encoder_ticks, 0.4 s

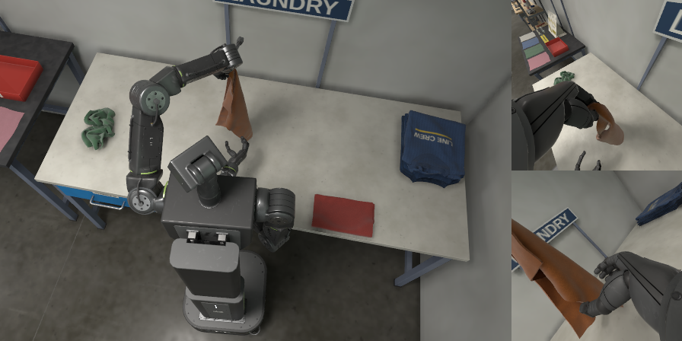R joints -4 4 -46 104 -82 -62 167, 473 -23 1031, 92 38 -6, 39 -92 0, 55, tips 12 5 104, 18 73 105, 3 73 105, -11 74 102, -23 75 92. L joints 139 1 -129 75 117 -74 139, 590 1 1343, 33 -38 -87, -33 -90 27, 0, tips 11 -49 98, 18 -45 105, 3 -44 104, -11 -41 102, -24 -42 92. Torso joints 865. Base. Camera -387 -149 2467, 45 2 -89, 8 -100 2
2005,2096,1520,3233,1115,1345,3943,55,12,5,104,18,73,105,3,73,105,-11,74,102,-23,75,92,3635,2063,579,2898,3375,1205,3624,0,11,-49,98,18,-45,105,3,-44,104,-11,-41,102,-24,-42,92,865,0,0,2048

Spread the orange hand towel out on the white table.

2007,2092,1519,3228,1113,1344,3942,56,13,6,104,18,73,105,3,73,105,-10,73,102,-23,75,92,3635,2069,578,2902,3374,1208,3622,0,16,-60,91,16,-31,98,4,-38,101,-11,-41,102,-24,-42,92,865,-36,-86,2002
